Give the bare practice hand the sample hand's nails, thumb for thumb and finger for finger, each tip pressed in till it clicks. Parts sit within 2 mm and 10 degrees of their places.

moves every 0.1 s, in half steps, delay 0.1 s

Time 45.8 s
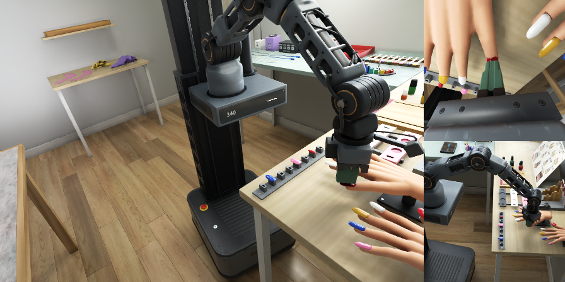C531 R562603358499600500469500405000e532507422

hold
R500478502500508500540
R500458506500516500540
R499440522500524500540
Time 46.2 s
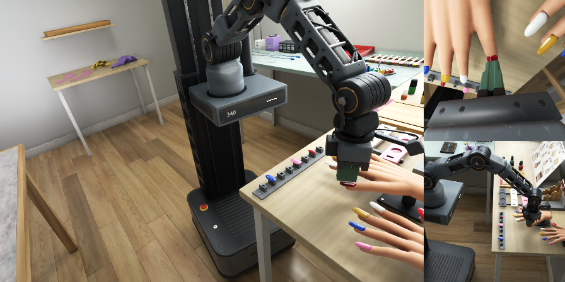C531 R562600358499600500466500406000e532506423

R498438544500530500540
R499438566500534500540
R498446584500536500540
R497454592502538500540
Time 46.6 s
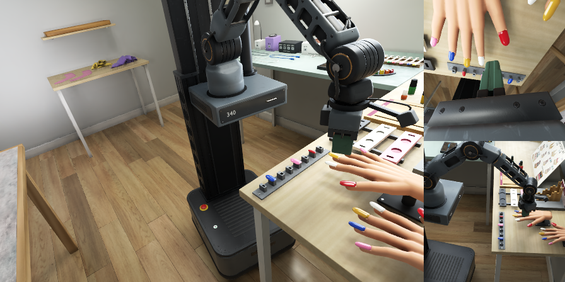C531 R561587368499600500446499416000e529494431

R497462592502538500540
R498470582502536500540
R496476570500534500540
R497484552500528500540
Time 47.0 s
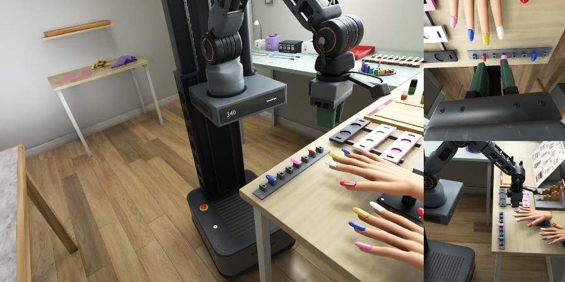C531 R561580386500600500426500433027e526482444

R498488536502520500540
R501494518502510500540
R502498506502502500540
R500502500500500500535
